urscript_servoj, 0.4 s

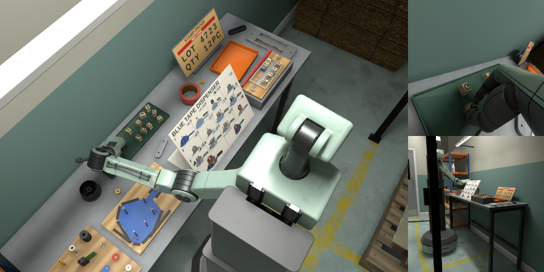R joints -106 44 53 -38 -91 78, 2 701 885, 2 1 -100, 90 43 2, 6, tips 20 38 148, 21 74 150, 8 52 90, -13 48 80. Torso joints 651. Base. Camera -364 -37 2296, 40 29 -87, 55 -83 -2
servoj([-1.8573, 0.7759, 0.9328, -0.6592, -1.5818, 1.3675])
rq_move(241)
set_thumb([0.020, 0.038, 0.148])
set_index([0.021, 0.074, 0.150])
set_middle([0.008, 0.052, 0.090])
set_ring([-0.013, 0.048, 0.080])
set_torso([0.651])
set_base([0.000, 0.000, 0.0000])

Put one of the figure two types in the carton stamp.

servoj([-1.8572, 0.7744, 0.9303, -0.6590, -1.5782, 1.3701])
rq_move(255)
set_thumb([0.021, 0.047, 0.146])
set_index([0.022, 0.063, 0.147])
set_middle([0.008, 0.052, 0.086])
set_ring([-0.013, 0.048, 0.076])
set_base([0.000, 0.000, -0.0001])
